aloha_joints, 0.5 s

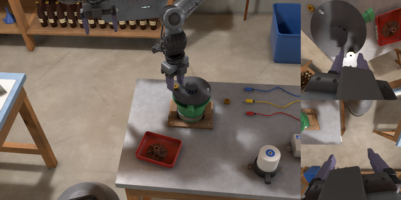R joints 141 33 -91 128 -84 50 -172, 299 -112 1158, 0 0 -100, 0 -100 0, 94. L joints 131 25 -128 114 -59 26 -150, 448 142 981, 0 0 -100, 60 -80 0, 40. Torso joints 578. Base. Camera 1409 34 1973, -67 1 -74, 8 100 -6
[2.289, 0.439, -2.232, 1.983, -1.030, 0.462, -2.616, 0.42, 2.453, 0.576, -1.585, 2.229, -1.460, 0.867, -3.010, 1.00, 0.578, 0.000, 0.000, 0.000]

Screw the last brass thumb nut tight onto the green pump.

[2.370, 0.697, -2.243, 2.059, -1.201, 0.465, -2.372, 0.42, 2.454, 0.576, -1.585, 2.228, -1.461, 0.868, -3.012, 1.00, 0.578, 0.000, 0.000, 0.000]
